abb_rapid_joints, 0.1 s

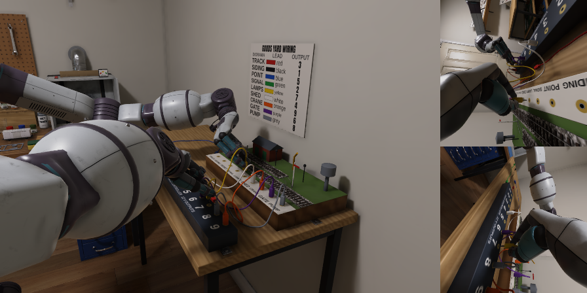R joints 100 71 -92 126 34 -23 -9, 681 -204 90, 72 -4 -69, 16 98 11, 0, tips 21 44 153, 24 70 155, 9 56 79. L joints 86 14 -46 62 107 -80 -127, 847 -101 102, 33 -67 -66, 81 56 -16, 0, tips 20 -46 153, 24 -72 155, 9 -56 79. Torso joints 430. Base. Camera 417 -832 445, 41 85 -33, 90 -43 1
T_ROB_R: MoveAbsJ [99.6,71.1,-92.1,125.9,33.8,-23.3,-8.9], vmax, fine, tool0;
T_ROB_R: g_MoveTo 0.0;
T_ROB_R: Set_thumb [21.1,44.4,153.0];
T_ROB_R: Set_index [24.3,70.1,154.5];
T_ROB_R: Set_middle [8.6,55.7,78.9];
T_ROB_L: MoveAbsJ [86.4,14.2,-46.5,61.5,107.3,-80.3,-126.8], vmax, fine, tool0;
T_ROB_L: g_MoveTo 0.0;
T_ROB_L: Set_thumb [20.3,-46.0,152.7];
T_ROB_L: Set_index [24.1,-71.7,154.7];
T_ROB_L: Set_middle [8.6,-56.2,78.6];
Set_torso [429.5];
Set_base [0.0,0.0,0.0];

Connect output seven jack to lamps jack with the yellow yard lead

T_ROB_R: MoveAbsJ [98.9,71.0,-91.9,125.6,32.9,-23.1,-8.5], vmax, fine, tool0;
T_ROB_R: Set_thumb [23.7,64.8,145.9];
T_ROB_R: Set_index [28.1,48.3,145.4];
T_ROB_R: Set_middle [8.6,55.3,78.9];
T_ROB_L: MoveAbsJ [86.1,14.1,-46.5,61.4,107.2,-80.2,-127.1], vmax, fine, tool0;
T_ROB_L: Set_thumb [24.0,-66.8,144.8];
T_ROB_L: Set_index [28.1,-50.3,146.6];
T_ROB_L: Set_middle [8.6,-55.8,78.9];
Set_base [-0.1,-0.2,0.0];
